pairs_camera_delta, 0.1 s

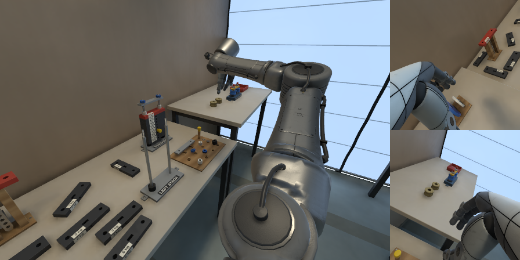R 137 -213 879, -18 77 61, 53 -45 72, 46, tips 13 20 134, 26 82 136, 7 82 135, -11 43 71. L -630 223 -95, 0 88 47, 54 40 -74, 104, tips 9 10 133, 25 -112 135, 7 -113 135, -11 -113 131. Base. Head -58 28. Camera 583, 0 -88 -47

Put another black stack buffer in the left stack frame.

R: position x=+1 y=+45 z=+24 rotation rx=+0.0 ry=-0.1 rz=+0.1 grip=-1 thumb thumb_x=+0 thumb_y=+0 thumb_z=+0 index index_x=+0 index_y=+0 index_z=+0 ring ring_x=+0 ring_y=+0 ring_z=+0 | L: position x=+0 y=+0 z=+0 | base forward=+0 left=+0 turn_left=+0.0
